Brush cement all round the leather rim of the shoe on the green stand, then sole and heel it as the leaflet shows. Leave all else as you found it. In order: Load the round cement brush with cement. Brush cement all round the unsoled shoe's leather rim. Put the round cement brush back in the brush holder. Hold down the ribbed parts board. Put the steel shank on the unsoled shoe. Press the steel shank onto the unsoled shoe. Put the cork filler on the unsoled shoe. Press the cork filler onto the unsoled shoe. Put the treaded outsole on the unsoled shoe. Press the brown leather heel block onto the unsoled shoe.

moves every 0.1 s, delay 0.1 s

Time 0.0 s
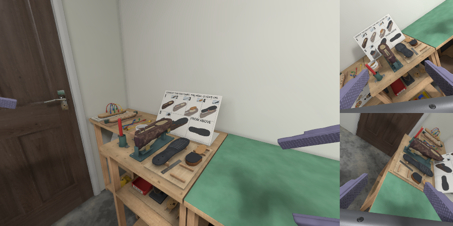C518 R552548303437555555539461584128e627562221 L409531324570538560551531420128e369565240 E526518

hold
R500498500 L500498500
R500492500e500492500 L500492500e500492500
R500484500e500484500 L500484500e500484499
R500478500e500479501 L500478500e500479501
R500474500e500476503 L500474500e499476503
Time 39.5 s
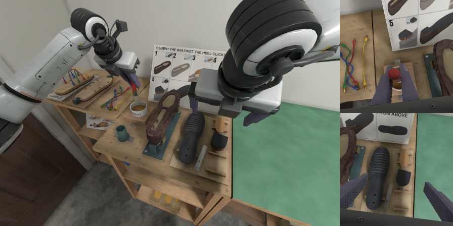C544 R536572321518587547594500465128e599513294 L464581376516587547595500468016e412556291 E494543

hold
hold
L500504500
L500509500
L500517500
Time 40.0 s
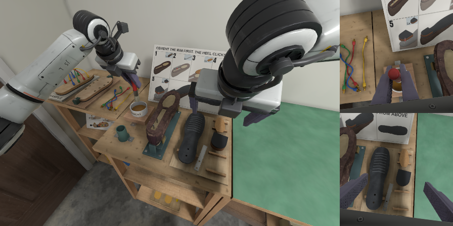C544 R536572321518587547594500465128e599513294 L464583377516587547595500468016e413557291 E494543

L500523500
L500525500
L500524500
L500518500
L500512500
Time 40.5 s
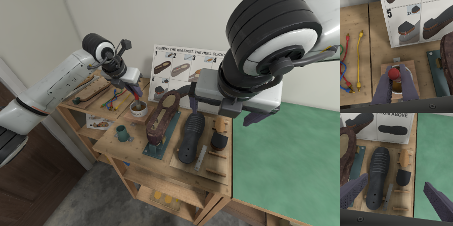C544 R536572321518587547594500465128e599513294 L464595377516587547595500468016e411562289 E494543

L500506499
L500501499
L500493500
L500485500
L500472500
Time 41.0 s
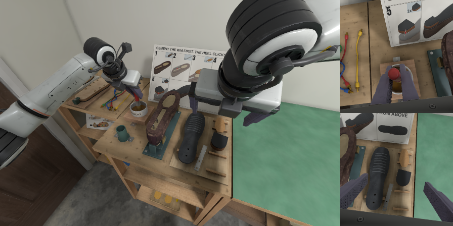C544 R536572321518587547594500465128e599513294 L464594376516587547595500468016e411562289 E494543

L500462498
L501460487
L501465476
L500471464
L500476455e485499493
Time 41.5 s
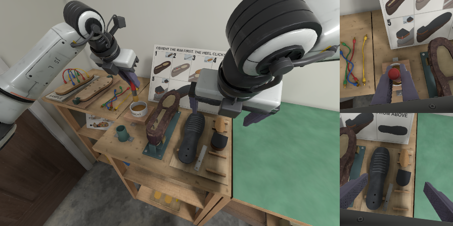C544 R536572321518587547594500465128e599513294 L465576369516587548595500468016e410555290 E494543

L506481451e485496493
L513486451e483484493
L521493453499500500500e487475495
L526499455e496479499
L528503459e501482502
